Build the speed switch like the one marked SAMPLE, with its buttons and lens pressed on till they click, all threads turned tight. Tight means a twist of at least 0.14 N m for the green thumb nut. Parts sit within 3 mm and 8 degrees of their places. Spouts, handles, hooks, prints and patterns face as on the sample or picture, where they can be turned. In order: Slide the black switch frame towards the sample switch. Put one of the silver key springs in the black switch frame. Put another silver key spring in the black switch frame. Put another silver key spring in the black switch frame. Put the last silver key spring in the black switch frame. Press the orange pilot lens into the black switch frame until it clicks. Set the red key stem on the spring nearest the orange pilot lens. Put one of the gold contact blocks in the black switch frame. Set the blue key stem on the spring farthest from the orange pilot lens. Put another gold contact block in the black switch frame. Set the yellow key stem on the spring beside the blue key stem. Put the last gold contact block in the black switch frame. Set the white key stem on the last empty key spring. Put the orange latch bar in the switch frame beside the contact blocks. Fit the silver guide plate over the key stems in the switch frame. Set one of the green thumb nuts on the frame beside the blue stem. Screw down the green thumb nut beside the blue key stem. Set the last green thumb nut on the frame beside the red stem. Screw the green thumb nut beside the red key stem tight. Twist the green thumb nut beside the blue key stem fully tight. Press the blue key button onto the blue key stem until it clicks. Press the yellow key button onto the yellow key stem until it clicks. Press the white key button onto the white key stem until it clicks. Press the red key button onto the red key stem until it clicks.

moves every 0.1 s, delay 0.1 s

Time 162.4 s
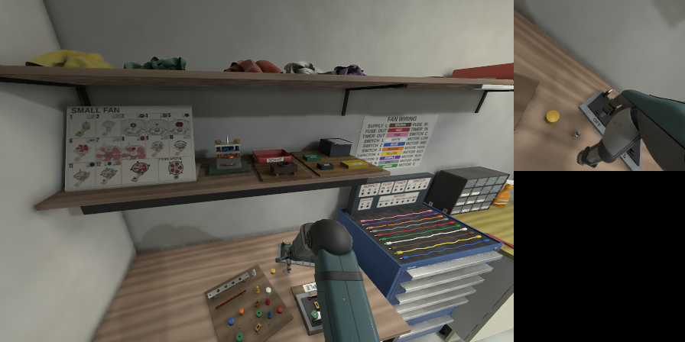C523 R540696412500600500502500600047t515504625i515588626m506543574e542575328

R494516500t500511500i500489500
R497530500t500509500i500488500
R499532501t500508500i500488500
R500524500t500509500i500493500
R500513499t500503499i500494499
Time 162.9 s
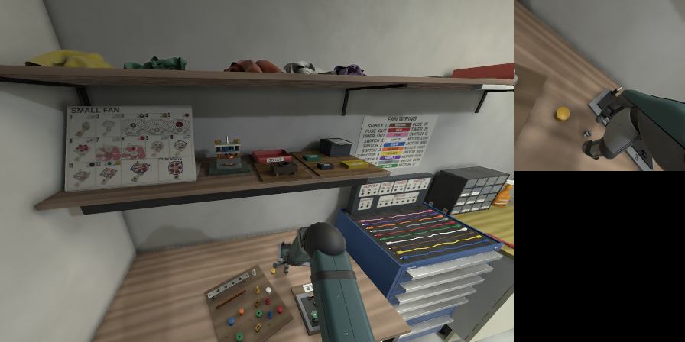C523 R537706412500600500500500600024t515519625i515571626m506543574e541581332

R500506500t501515496i502483495m500500498
Rt500504499i500494499m499500500
Rt501514497i502488497m500500498
Rt500498501i499505502m500500501
Rt500496502i499509502
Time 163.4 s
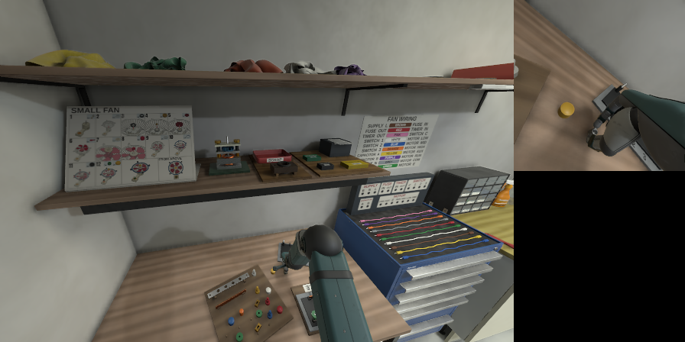C523 R537710412500600500500500600005t516531623i516558624m506543573e541584334

Rt499493502i498511502
Rt499496501i499506501
hold
hold
R500501499t500505499i500497499
R500501498t501508499i501494499m500500498
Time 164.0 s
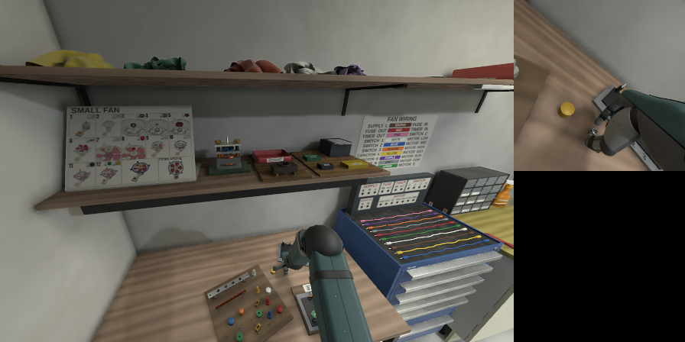C523 R537710412500600500500500600014t515527624i515567626m506543574e541584334

Rt500505500i500495500m500500501
Rt500503500m500500501
Rt500502501i500497501
Rt500503500i501495500
Rt500504500i501494500
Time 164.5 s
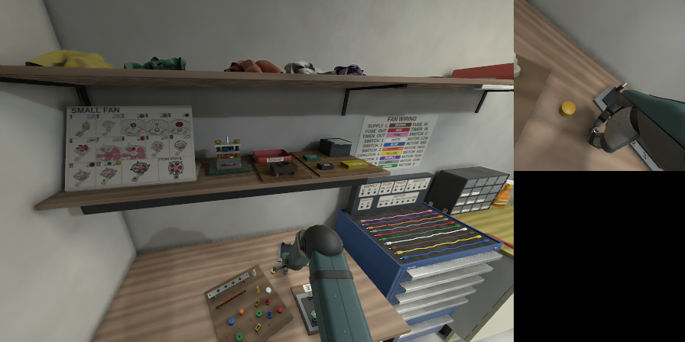C523 R537710412500600500500500600005t515533624i515562626m506543574e541584334

Rt500505500i501493500
Rt500503499i500497499
Rt501506498i501493497m500500497
hold
R500498500t500509498i501492498m500500497
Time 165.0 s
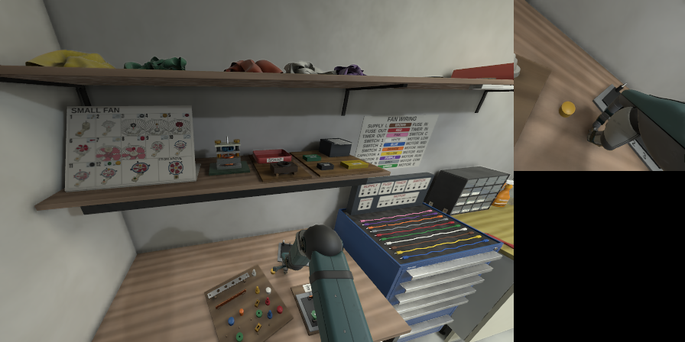C523 R537710412500600500500500600001t515535625i516558626m506543574e541584334

R500489500i501492498m500500497
R501479503
R505472515500501500500t501508498m500500497
R510470529500502500500
R514475541500502500500m500500497
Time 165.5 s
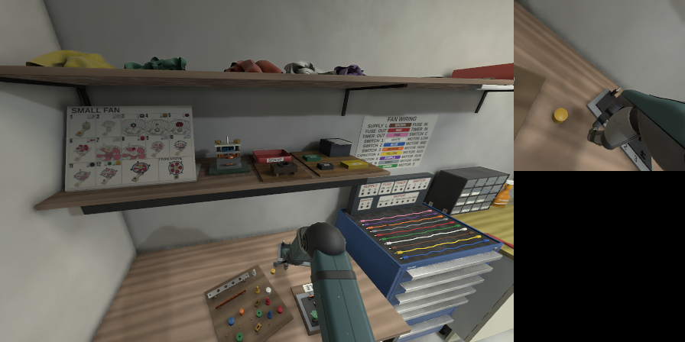C523 R538702415500600500501500600000t515535625i516558626m506544569e541580332

R516481547501502500500
R516484550501503500500m500500497
R517486550502502500500
R517492549502502500500
R515499545502502500500
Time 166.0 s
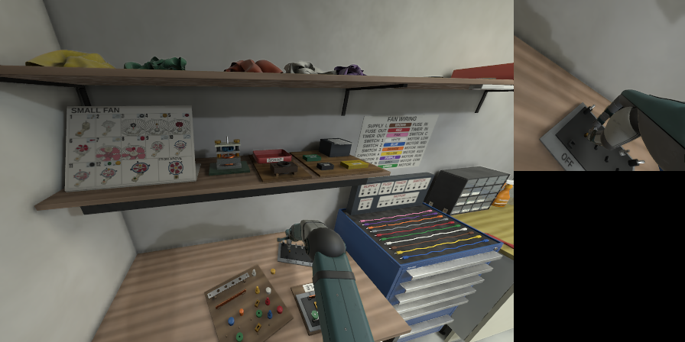C523 R546691439500600501505499600000t515535625i516558626m506544566e545590337

R510509528
R504516511
R501513502
R500507500
hold
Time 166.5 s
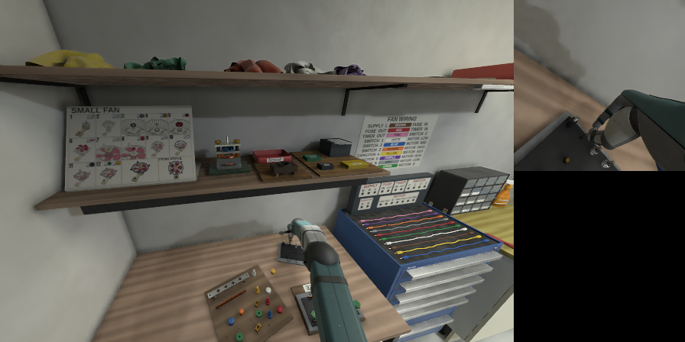C523 R550696452500600502507498600000t515535625i516558626m506544565e547607342

R500501500
hold
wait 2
R501504500
R501507500
R500509501
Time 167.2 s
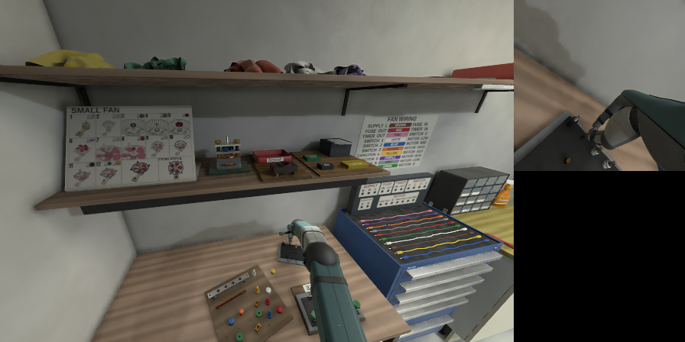C523 R550697452500600503507497600000t515535625i516558626m506544565e547607342

R500509501
R500511500
R500513499
R500513500
R500513500
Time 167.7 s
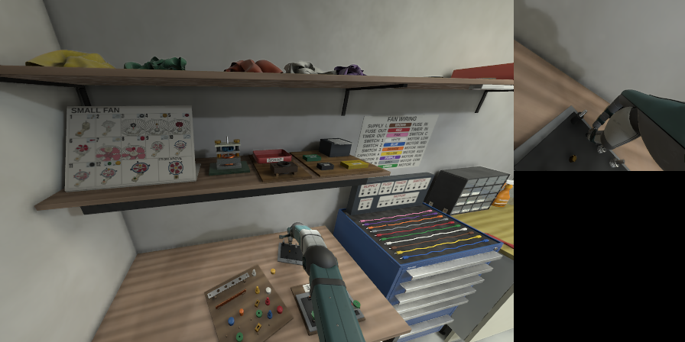C523 R550703452500600503507497600000t515535625i516558626m506544565e547612343

R500508500
hold
hold
Rt501506498i501494498m500501499
Rt500502499i500498499m500500499
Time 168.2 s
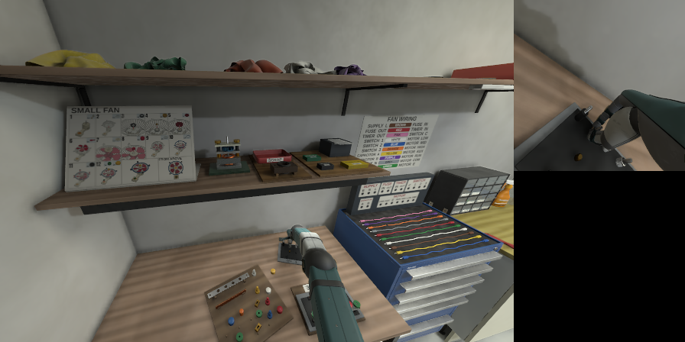C523 R550706452500600503507497600000t515535625i516558626m506544565e547615343

Rt500499500i500501500m500499500
Rt500497500i500503500m500499501
Rt500495500i499505500
Rt500494500i499507500m500499503
Rt500497500i499504500m500498504
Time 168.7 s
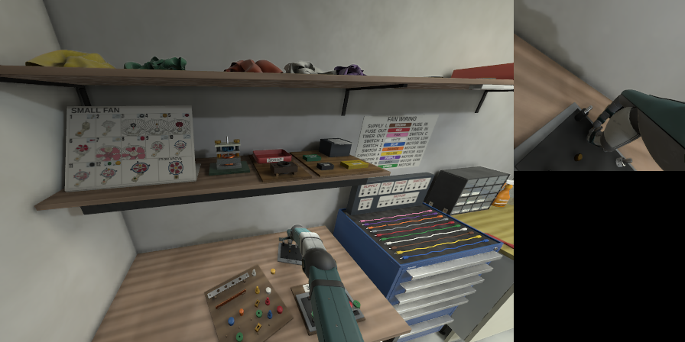C523 R550706452500600503507497600005t515532625i516560626m507543565e547615343

Rm500500506
Rm500501505
hold
R500498500m500500502
R500489500m500500502
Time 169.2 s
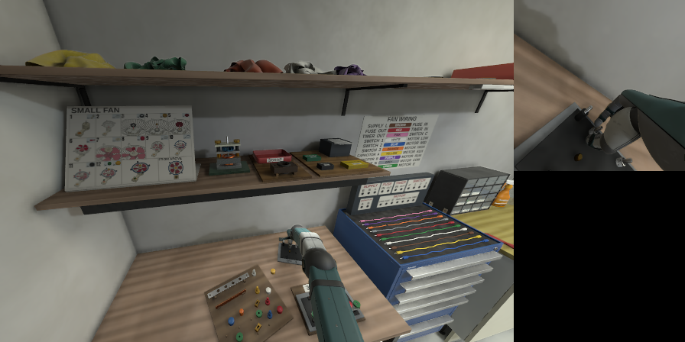C523 R550706452500600503507497600010t515529625i515565626m507543572e547615343

R499477498t500496500i500504500
R494465492t500495500
R487461483499498500500
R478473470499497500500
R470490459499496500500
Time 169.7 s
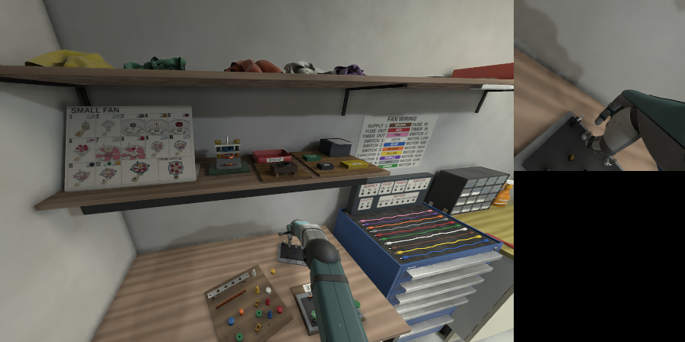C523 R548693449500600503506497600016t515525625i515568626m507543574e545600340

R467501455499495500500
R466503454499494500500
R465504454499494500500
R464504455499494500500
R465504455499493500500
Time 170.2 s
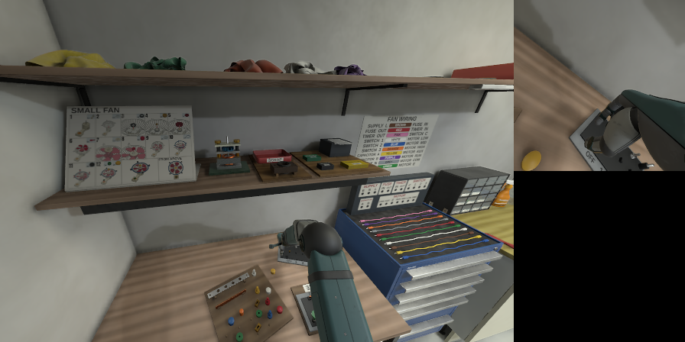C523 R531691425500600503496497600017t515524625i515568626m507543574e538579331

R465504455499493500500
R465504454498493500500
R465504454498492500500
R464504454499492500500
R464503455499491500500
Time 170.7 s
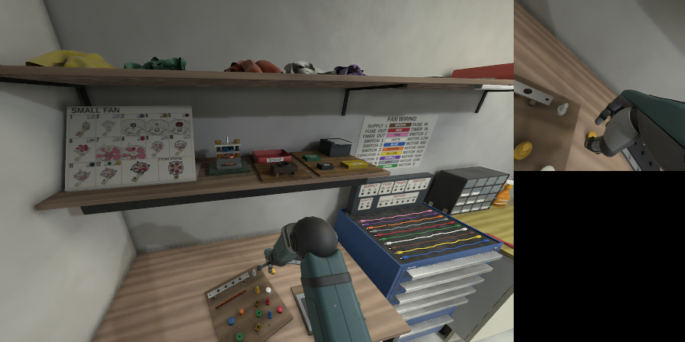C523 R513693401500600501483499598017t515524625i515568626m507543574e530568323

R464503455499491500500
R464504454499490500500
R464504454499490500500
R464505454499489500500
R467513458499490500500
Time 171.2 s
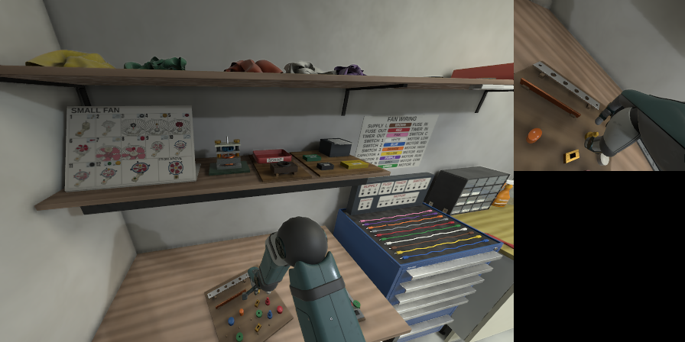C523 R494695376500600501465499594017t515524625i515568626m507543574e520563315

R472521465499491500500
R482525479
R492522492500498501500
R497514497
R499506499
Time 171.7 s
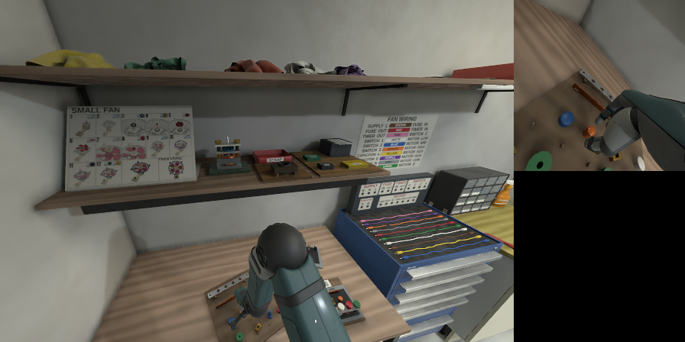C523 R483705361500600500454500589017t515524625i515568626m507543574e511568316

R499502499
R500501500
hold
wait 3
Rt500504500i500497500
R500499500t500508500i500492500
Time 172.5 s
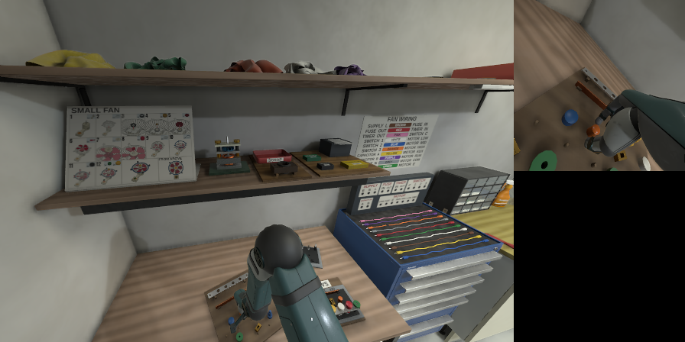C523 R483707361500600500454500589017t515524625i515568626m507543574e510569317

hold
Rt500506499i501492499
Rt500506499i501492499
Rt501504498i501493498
Rt501510497i502489496m500500498
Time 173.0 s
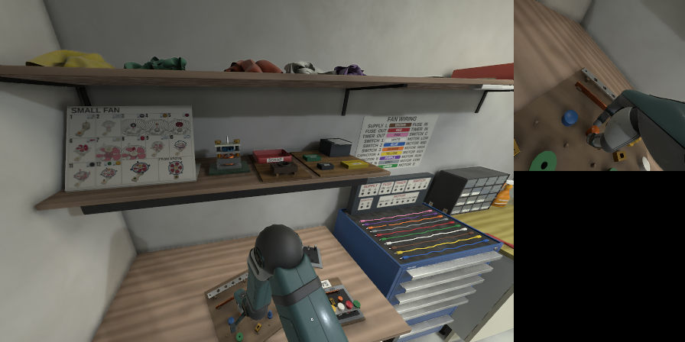C523 R483706361500600500454500589006t515531625i515560626m507543574e510569317

Rt502516495i503484494m500500497
Rt502518494m500500497
R500498500t502517495m500500497
R501489500m500500497
R502479502i502484494m500500497
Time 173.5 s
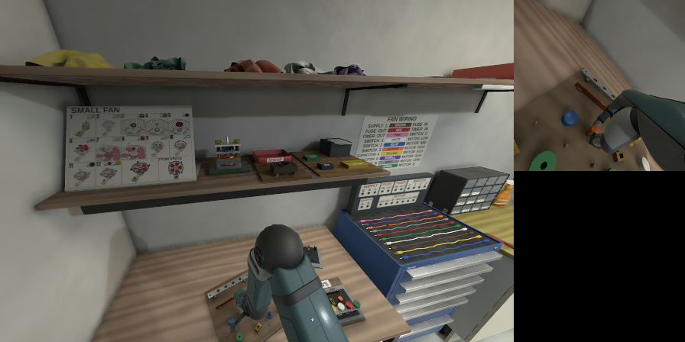C523 R483706361500600500454500589004t515532624i516559626m507543570e510569316

R509472511500503500500m500500497
R518470522500506500500
R528480533500509500500m500500497
R534491541500511500500
R536498544500511500500m500500497
